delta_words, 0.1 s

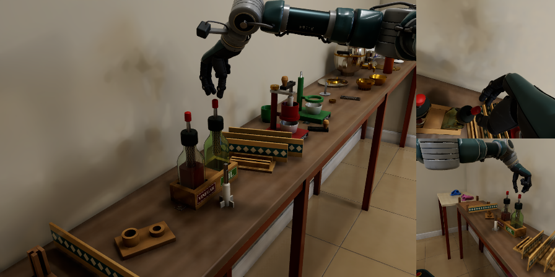R 7 270 898, -1 100 0, -56 -1 83, 22, tips 15 28 125, 24 65 125, 6 65 125, -10 40 65, -22 39 60. Base. Camera 533, -2 41 91, 100 4 0

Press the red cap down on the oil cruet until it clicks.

R up 6 tipaway 0 open 11t500493500i500508500m500507500r500499500l501500500 B500500500
